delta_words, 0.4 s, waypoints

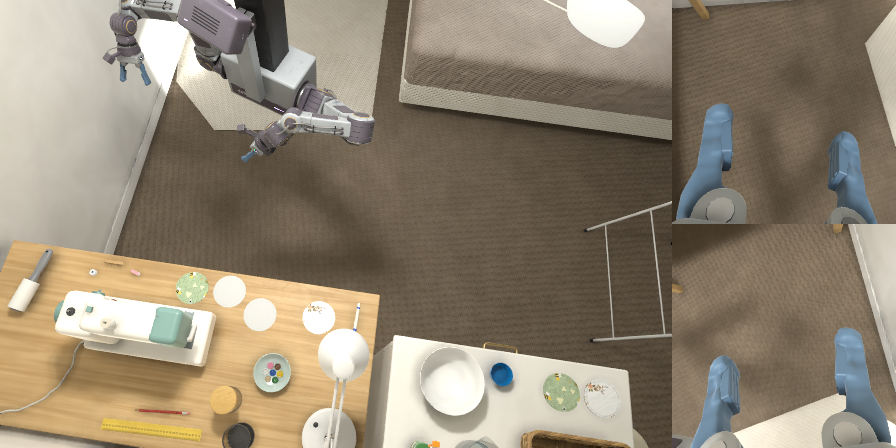R -641 1284 1001, -5 87 -49, -98 5 19, 72. L -246 1373 789, -55 82 15, 43 13 89, 72. Base. Camera 1570, 3 93 35, 100 -3 0

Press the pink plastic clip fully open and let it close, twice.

R left 1 tipaway 0 L left 1 tipaway 0 B578527362
